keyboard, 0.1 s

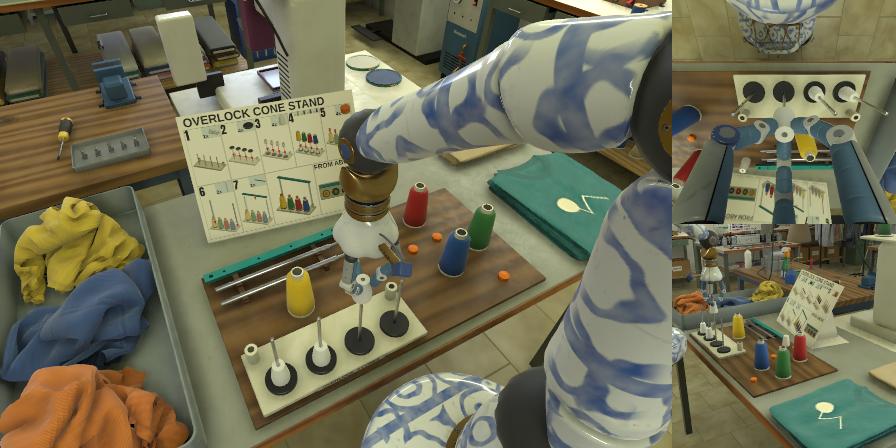R 39 515 402, 0 100 -2, -100 1 4, 18, tips 0 -17 146, 15 8 146, -15 9 146. Base. Camera 732, -1 70 72, 100 1 0

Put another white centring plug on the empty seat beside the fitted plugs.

> f6 x15
